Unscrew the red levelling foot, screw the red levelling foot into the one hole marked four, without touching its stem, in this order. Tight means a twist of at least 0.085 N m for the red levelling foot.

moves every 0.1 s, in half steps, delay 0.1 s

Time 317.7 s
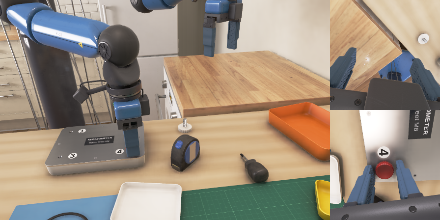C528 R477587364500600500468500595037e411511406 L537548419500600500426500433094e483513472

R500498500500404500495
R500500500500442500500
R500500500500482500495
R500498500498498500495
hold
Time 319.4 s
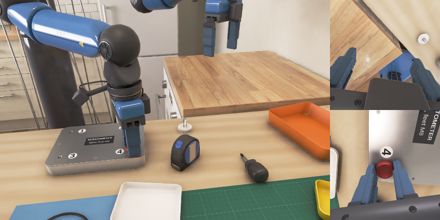C528 R477587364500600500474500597029e412511406 L537548419500600500426500433094e483513472

R500500500500600500500
R498500500500600500500
R498500500500600500500
R500500500500600500500
R500500500500600500500
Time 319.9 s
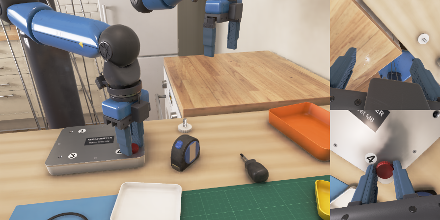C528 R477587364500600500565500576029e412511406 L537548419500600500426500433094e483513472

R500500502500602500500
R500500502500602500500
R500500502500600500500
R500500502500600500500
R500500502500600500500
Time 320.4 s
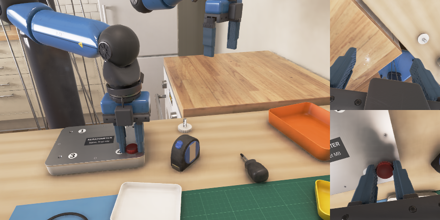C528 R477587364500600500599500489029e412511406 L537548418500600500426500433094e483513472

R500500500500598500500
R500500500500580500504
R500500500500558500500
R500500500500532500500
hold
